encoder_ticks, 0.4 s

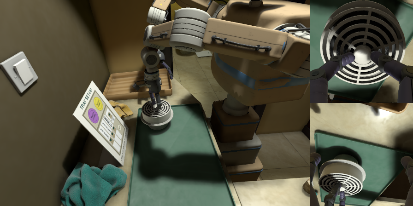R joints 122 19 -126 104 -43 26 -12, 389 -120 154, -4 26 -96, -99 -17 0, 124, tips 0 -71 146, 0 70 147. L joints 109 -6 -115 75 -69 24 -79, 418 57 119, 0 0 -100, 34 -94 0, 23, tips 0 22 145, 0 -17 145. Torso joints 505. Base. Camera 408 677 597, 2 -80 -60, -99 5 -10
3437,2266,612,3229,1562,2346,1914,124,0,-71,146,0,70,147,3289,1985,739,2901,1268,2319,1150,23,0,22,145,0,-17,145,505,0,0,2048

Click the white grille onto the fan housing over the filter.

3437,2267,612,3231,1562,2344,1915,124,0,-71,147,0,70,147,3293,1983,739,2899,1265,2323,1149,0,0,10,141,0,0,138,505,0,0,2048
